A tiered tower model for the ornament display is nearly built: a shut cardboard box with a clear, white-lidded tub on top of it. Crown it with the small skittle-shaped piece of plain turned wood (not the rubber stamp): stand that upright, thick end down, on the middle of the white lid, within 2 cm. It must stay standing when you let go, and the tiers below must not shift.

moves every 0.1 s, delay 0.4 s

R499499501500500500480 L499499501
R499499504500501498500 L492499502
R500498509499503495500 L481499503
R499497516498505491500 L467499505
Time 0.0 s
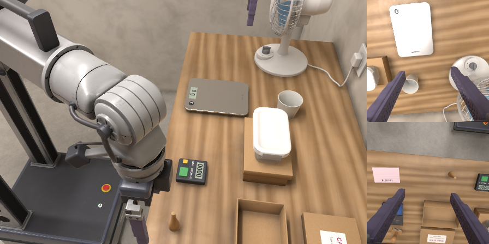C548 R487625312500600500514500599080e467562328 L551624472500600500514500599080e527562476

R499496522497506487500 L456498507
R499494525497507485500 L449499508
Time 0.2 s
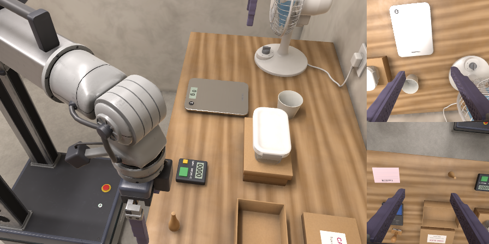C548 R487625312500600500514500599080e467562328 L551625472500600500514500599080e526562476

R499492525497507485500 L447499508
R500491525496507485500 L448499508
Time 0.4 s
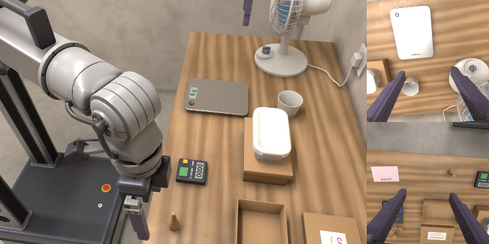C548 R487625314504600499517500599071e465562329 L547625473500600500514500599080e523562476

R500490525496508485500 L449499508
R500488525496508485500 L449499508
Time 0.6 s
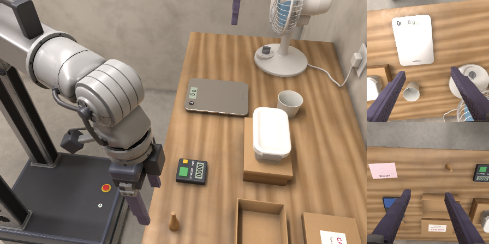C548 R487624319514599497521500598060e460562334 L538625474500600500514500599080e515562477

R499486524495507486500 L448499508
R499484524494507486500 L447499507
